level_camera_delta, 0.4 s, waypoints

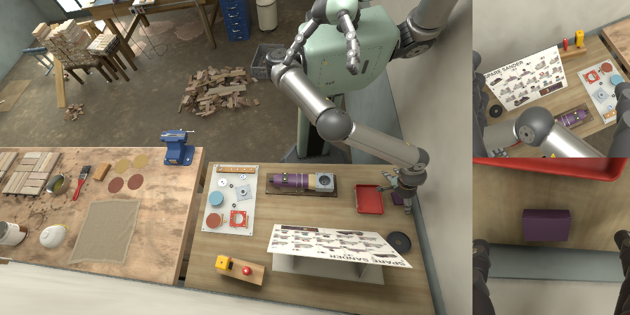R 477 1041 341, 20 98 5, -9 -3 100, 126, tips 0 -74 146, 23 102 129, 0 72 147, -23 103 129. L 110 380 442, -35 61 -71, -83 15 53, 126, tips 0 76 145, 23 -74 147, 0 -74 147, -23 -74 147. Base. Camera 1087, -18 85 49, 98 21 0

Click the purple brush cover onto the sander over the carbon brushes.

R500502500500500500491t500507500m500493499r500499500 L500500500 B500500500
